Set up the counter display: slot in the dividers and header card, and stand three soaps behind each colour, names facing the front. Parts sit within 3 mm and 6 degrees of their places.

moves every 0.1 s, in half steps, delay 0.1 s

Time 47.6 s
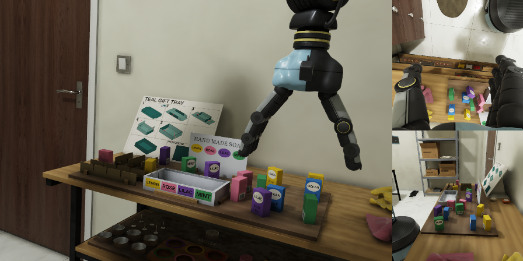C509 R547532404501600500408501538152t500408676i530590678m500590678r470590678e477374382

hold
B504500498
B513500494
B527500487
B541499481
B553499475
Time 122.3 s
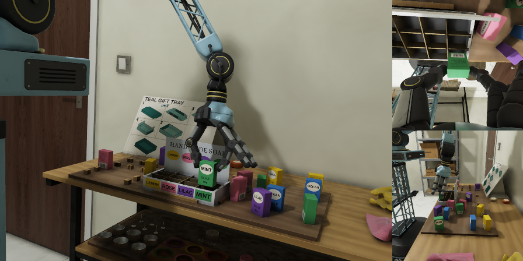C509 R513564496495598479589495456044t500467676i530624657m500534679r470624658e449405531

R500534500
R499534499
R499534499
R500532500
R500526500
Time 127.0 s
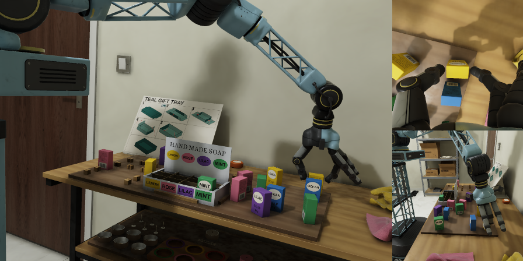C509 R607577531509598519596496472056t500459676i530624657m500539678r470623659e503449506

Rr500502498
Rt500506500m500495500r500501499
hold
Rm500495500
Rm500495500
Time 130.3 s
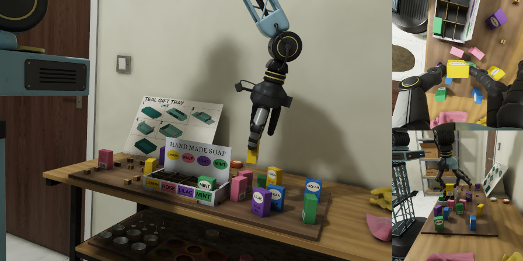C509 R543546502482598509526496597043t500466675i530625657m500532679r470625657e483391486

R369494525499424501500
R369494528499424501500
R369496528499424501500
R370494526499424501500
R369494528499424501500
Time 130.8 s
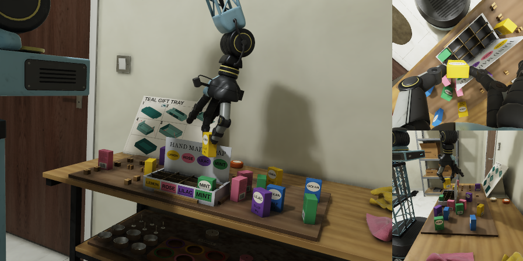C509 R510545509481598496461496592043t500466675i530625657m500532679r470625657e469380488

R369498528499424501500
R371516528499428501500e442484536
R381536523499434501500e455502548
R410564518499452501500e485526558
R444580512500472500500e513546561
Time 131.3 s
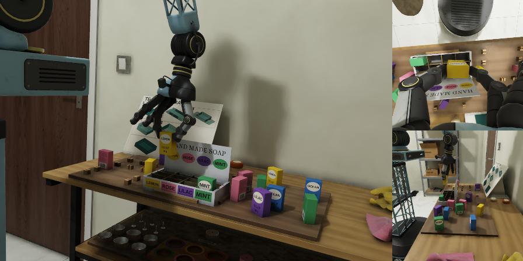C509 R479549515487598484415497552043t500466675i530625657m500532679r470625657e454375496

R475572503501488501500e526548548
R493550501e524536530
R500524500e516520513
Re507508504
hold
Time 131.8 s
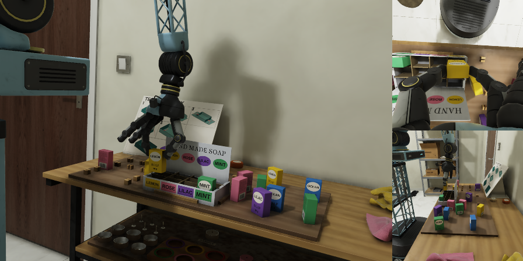C509 R474562516488598483410497544043t500466675i530625657m500532679r470625657e458384506

hold
R500506497501502504500
R503514497503502508500
R503524497
R503530500
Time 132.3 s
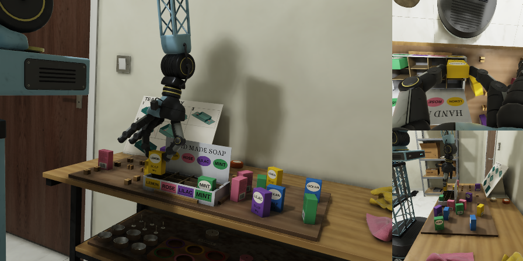C509 R475564516484598485411493545043t500466675i530625657m500532679r470625657e461385505

R499534501
R500536500
R501536499
R499534499
R500526500
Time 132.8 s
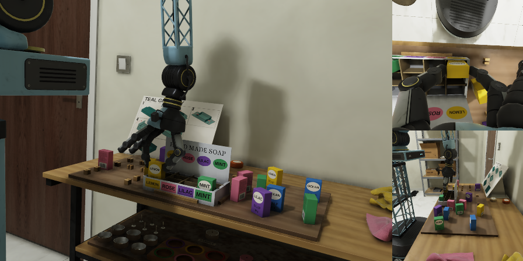C509 R475573516484598485411492545043t500466675i530625657m500532679r470625657e467393508

R500520500
hold
hold
hold
hold
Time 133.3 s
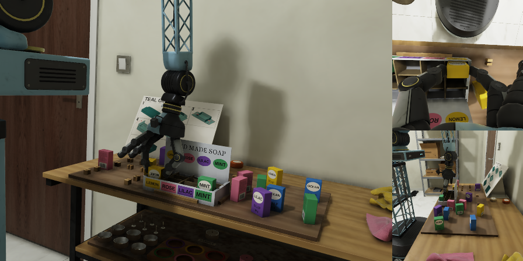C509 R475576516484598485411493545043t500466675i530625657m500532679r470625657e469396510

Rt500500501m500493499
Rm500498499
Rt500500499m500501500
R501496499t500500499
R500484500m500501500
R499464501t500499500m500501500
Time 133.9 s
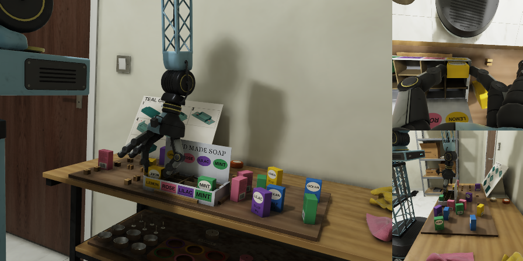C509 R475576516484598485411493545046t500464675i530625657m500534679r470625657e469396510

R493436510t500497500m500503500
R483416523499498501500t500492500m500507499
R464420554496496501500t500491501m500508499
R441442582494494500500t500494501
R427474605493494501500t500498501m500502500e423496553
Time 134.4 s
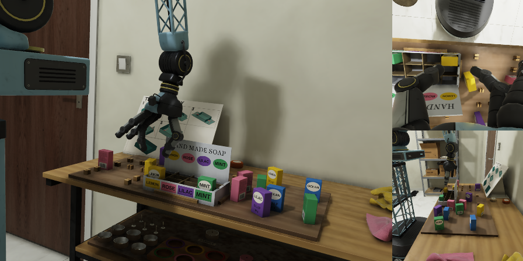C509 R470560522484597484410493544060t500457675i530625657m500541679r470625657e459384505

R422498611493492501500
R430514616493492501500
R441518619494492500500
R463520626496494501500
R488520629496494501500
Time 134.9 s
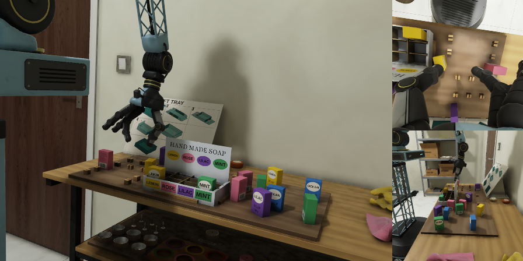C509 R454560551485596477408495538062t500456676i530625657m500542679r470625657e443388521

R519520629496494501500e495570562
R543520624494492500500e503578559
R564520617494492500500e517584554
R576520608496494501500e527588546
R576520597497496500500
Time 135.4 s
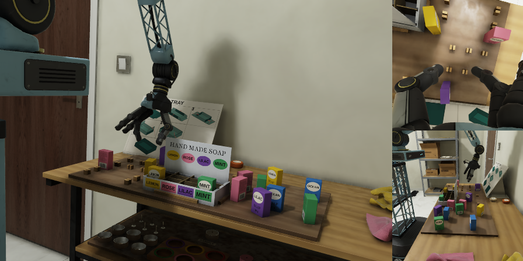C509 R462565582486594470406496533062t500456676i530625657m500542679r470625657e442407536

R564522583499496499500
R546522559
R530520535
R514512514
hold
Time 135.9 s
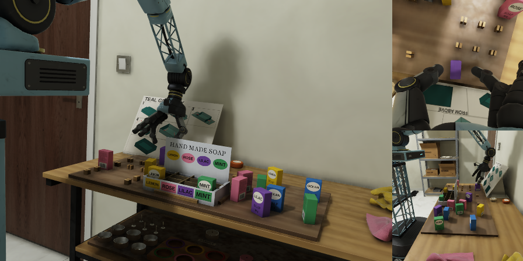C509 R474570598487594468405497531062t500456676i530625657m500542679r470625657e448425544

hold
hold
R501514499t500504500m500496500
R503528500500498500500t500507500m500492500
R503536500t500510500m500489500
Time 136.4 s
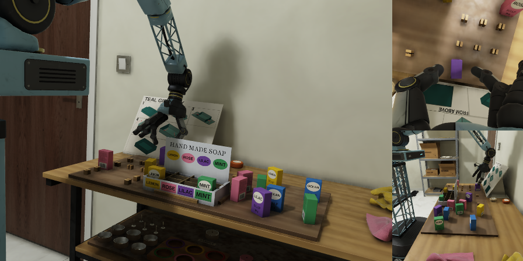C509 R475572598487594469405497531059t500458676i530625657m500540679r470625657e448426544

R503534500t500506500m500494499
R501520499t500505500m500494500
Rt500501499m500497499
R500500500t500505499i500498502m500492498r500497502
Rt500502500i500501500m500499500r500500501
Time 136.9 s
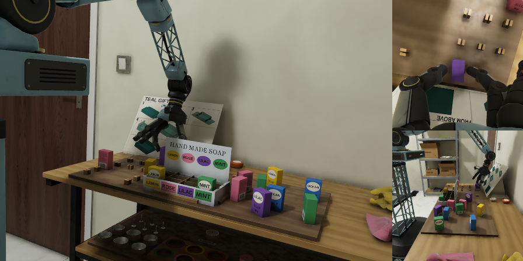C509 R475577598487594469405497530039t500466676i530624657m500529678r470624657e449431546

Ri500500501m500498500
Rt500506500m500496501
Rt500506500m500496501
Rm500496501
Rm500496500
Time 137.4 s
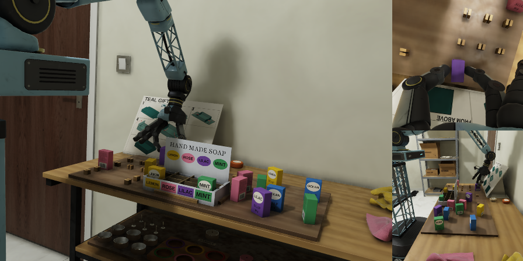C509 R475577598487594469405497530029t500472676i530624658m500524678r470624657e449431546

Rm500495500
Rm500495500
Rm500495500
Rt500502500m500494499
Rm500493498
Rt500504500m500492497
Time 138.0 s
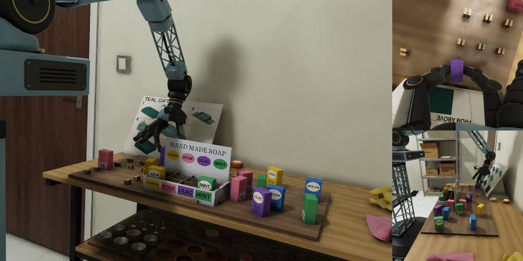C509 R475577598487594469405497530025t500472676i530624658m500520679r470624657e449431546

Rt500505500m500492497
Rt500506499m500492497
hold
R500498500
R500486500
R500468497
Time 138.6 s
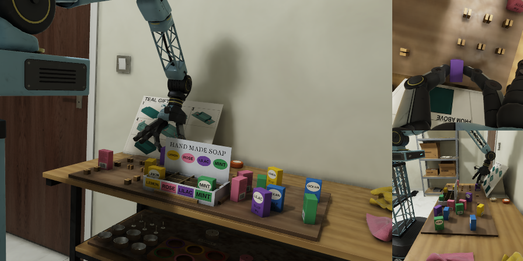C509 R475577598487594469405497530024t500473677i530624658m500520679r470624657e449431546

R497440486500494500500
R491420469500486500500
R478416439500474500500
R470426411500462500500e464390454
R464442389499454501500e460394449
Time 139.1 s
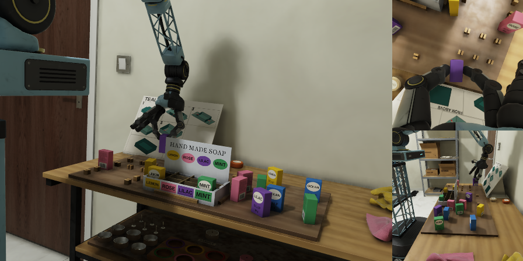C509 R473561589491594468402497518024t500473677i530624658m500520679r470624657e446416540

R464454380497452500500
R471464376497452500500
R481466374497452500500
R496466373497452500500
R513466375497454500500
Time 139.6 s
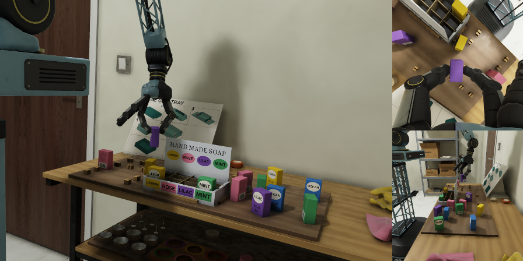C509 R466551560505594467403497477024t500473677i530624658m500520679r470624657e438391526

R535468380497454500500
R552470382497452500500
R567472389500452500500
R577472393500454500500e508456438
R581474398499454499500e508462441
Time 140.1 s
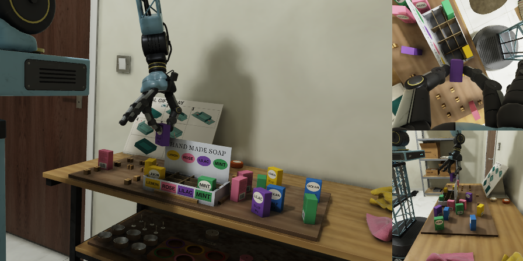C509 R477543531518594472421497439024t500473677i530624658m500520679r470624657e437376509

R581478400499454499500e511468443
R581494400499454499500
R577516405499456499500
R557550427499466499500
R534572457499480499500
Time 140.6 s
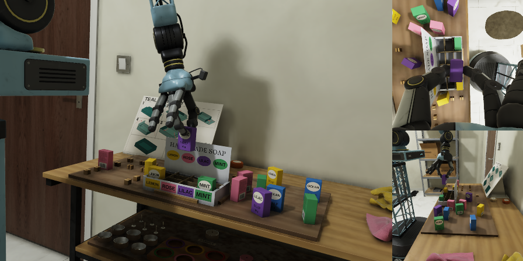C509 R496543506528594481450497413024t500473677i530624658m500520679r470624657e442370497

R515570484
R507550496497498497500
R503524500
R500508500
hold
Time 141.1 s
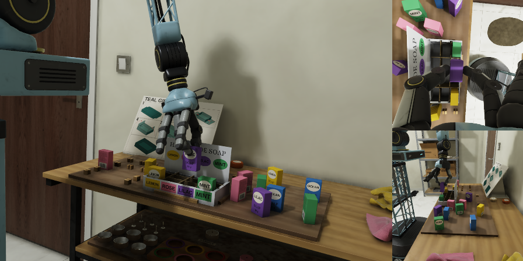C509 R499555503529594482455496411024t500473677i530624658m500520679r470624657e443381512

hold
R497506497503500500500
R496514496506498500500
R494522497
R497526500
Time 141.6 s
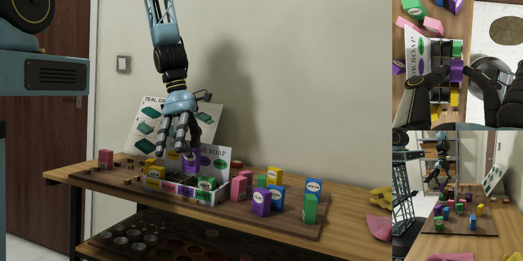C509 R499557502529594484456498410024t500473677i530624658m500520679r470624657e441382515

R501530501501500499500
R503534500
R499538501
R500540500
R501540499
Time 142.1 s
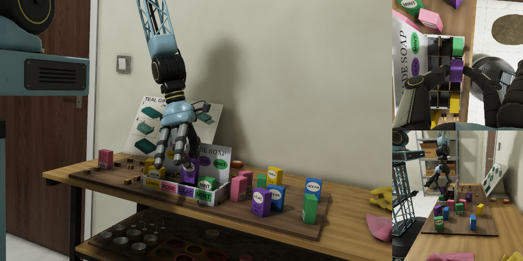C509 R499567502530594485456499410024t500473677i530624658m500520679r470624657e433397533

R500538500
R499534501
R500530500e492542531
R500524500e494534523
R499518499e494526517
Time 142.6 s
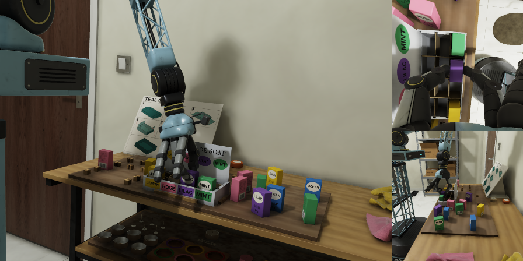C509 R499575502530594484456499410024t500473677i530624658m500520679r470624657e431407541

R499510499
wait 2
Rt500501499m500498499
Rt500500499m500499500
R500498500t500499500m500499500
R500496500m500501500
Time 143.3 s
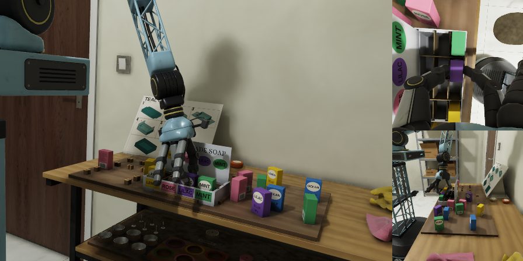C509 R499576502530594485456499410025t500472676i530624658m500520679r470624657e430410543

R500484500
R500472500t500499500m500501500
R500464500501506501500t500497500m500503500
R501464499500512503500t500494500m500508500
R506464500500518503500t500492499m500511499
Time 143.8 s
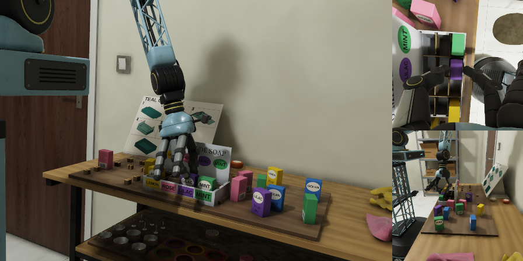C509 R498572502529594484455499411028t500470677i530624658m500522679r470624657e432403538

R508464500500518503500t500491499i500501499m500512499
R507464501501518501500t500490499m500511499
R509466503503522503500t500489500m500511500e566450408
R510470504501528504500t500493500e562460415
R514470503503532506500t500497500e555468422
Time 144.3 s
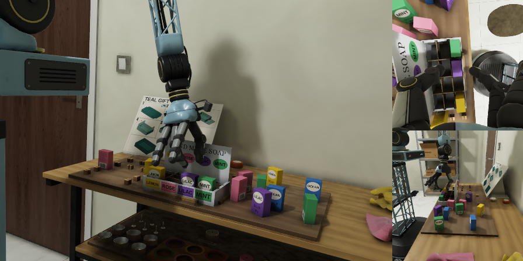C509 R500563503526595481441499419057t500458676i530625657m500538678r470624657e449387516

R514472503503534506500e541474436
R514470503504536504500t500501500e532480445
R525466505506544506500e536482440
R538464507506554506500e543486436
R551464511507564507500e549494439
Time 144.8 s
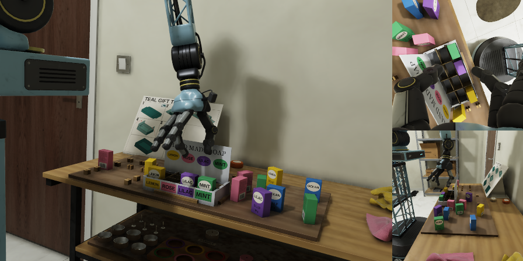C509 R504555503516596477419499441064t500455676i530625657m500542678r470624657e459380500

R561470512509572506500e551504449
R571478514510576504500
R575486512510578501500
R576492514510578501500
R576494514510578499500
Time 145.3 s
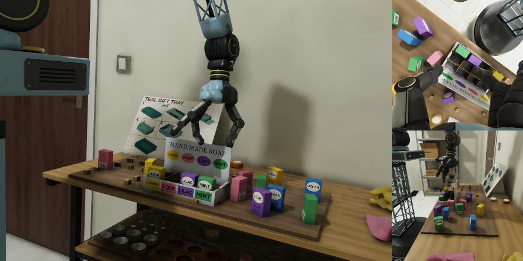C509 R519548506498598480400498499063t500455676i530625657m500542678r470624657e471381488

R576494514511578497500
R575492512510578496500
R575496512510578496500
R574500514508578494500e521524504
R572512512508578491500
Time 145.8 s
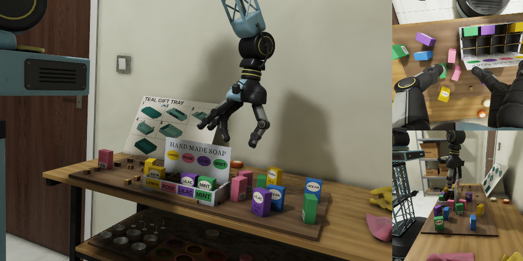C509 R538546510490599492422497562063t500455676i530625657m500542678r470624657e480387484

R567522512507578490500
R559536511504578490500
R550552510504576490500
R533568507501570490500
R520580503501556490500
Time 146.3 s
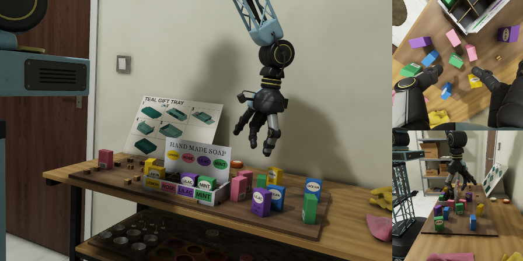C509 R554553513495600502479497598063t500455676i530625657m500542678r470624657e486396489

R510578501501536493500
R503564500501516496500
R499538499
R499516499
hold
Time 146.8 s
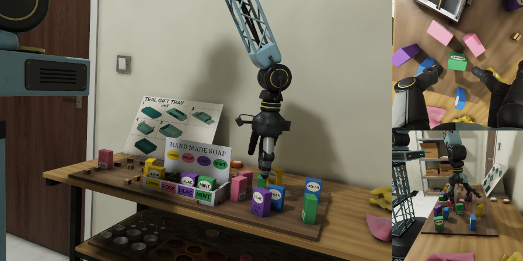C509 R557570513501600504508496600063t500455676i530625657m500542678r470624657e491407495

hold
hold
R499512501t500503500m500497500e500510511
R499528501500502500500t500504499i500499501m500494499r500499501e506520514
R499538501t500501500i500500501m500499500r500501500e510526513
R501534499499502499500t500503500m500496500r500500501e513524507
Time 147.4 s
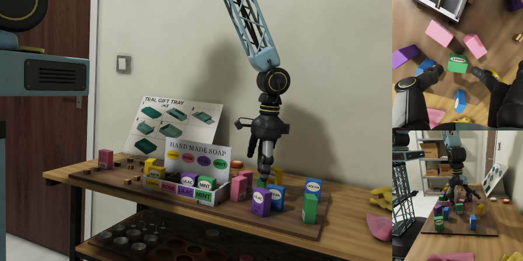C509 R557572514501600504508496600059t500457676i530625657m500540678r470624657e491409496

R500520497t500501500m500501500r500500499
Rr500499500
Rr500501499
R500500500i500501499
hold
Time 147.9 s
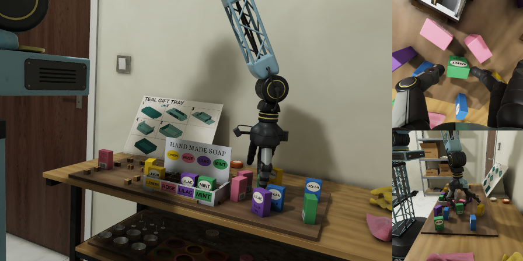C509 R557577513501600503509496600057t500459676i530624658m500539678r470624657e493412497

Rt500505500m500495500
hold
Rt500504500
Rm500495500
Rm500495500
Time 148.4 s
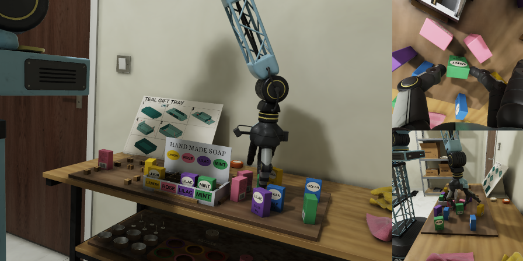C509 R557577514501600503509496600049t500462676i530623659m500535678r470625657e493412497

Rm500495500
Rm500496501
Rt500501500m500496501
Rt500502500m500495500
Rt500503500m500493499
Rt500504500m500491498
hold
Rt500505500
R500498500
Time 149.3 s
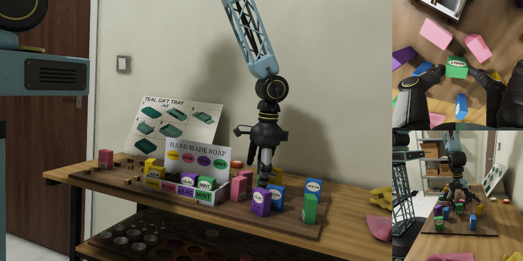C509 R557577514501600503509496600044t500462676i530623659m500530679r470625657e493412497

R500486500
R501468499500496500500
R504438493500484500500
R507416482500468500500
R518410456500450500500
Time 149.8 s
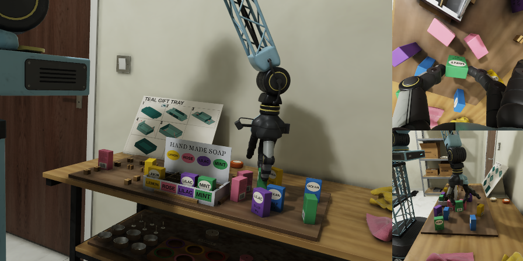C509 R558569513501600503502497600044t500463677i530623659m500530679r470625657e491408495

R521418436499436501500
R485434435499428501500
R433450457500426503500e470434439
R391464485501426501500
R378472504500428500500
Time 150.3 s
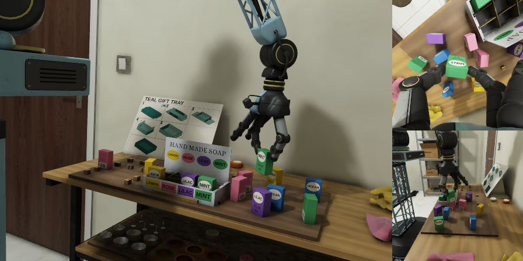C509 R552552500499600503447497585044t500463677i530623659m500530679r470625657e488392478

R378482512499428501500
R377488516499430501500
R388506516499440501500
R405522513499452501500
R442534507500472503500
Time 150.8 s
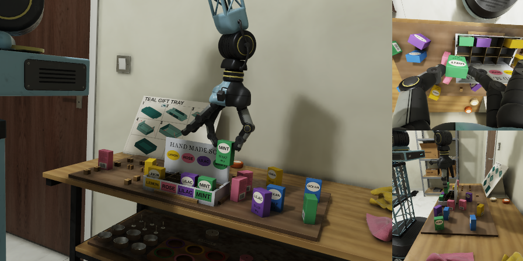C509 R523549504498600502409498541044t500463677i530623659m500530679r470625657e477380473

R475534503
R494522500
R500508500500500500500
hold
hold
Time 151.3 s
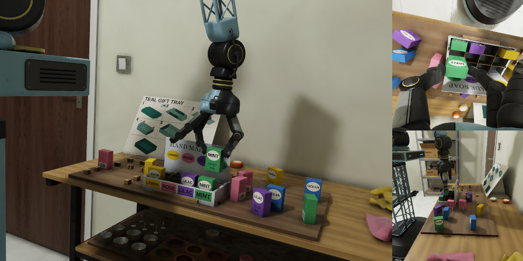C509 R517555505497600502406497533044t500463677i530623659m500530679r470625657e478382475

hold
R499506501499504499500
R496512501499506499500
R496522501499504499500
R497526500
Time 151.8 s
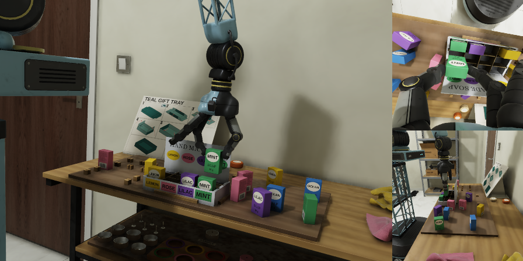C509 R517556505498600501407498535044t500463677i530623659m500530679r470625657e478382477

R500532500
R500536500
R500540500
R500538500
R499538499
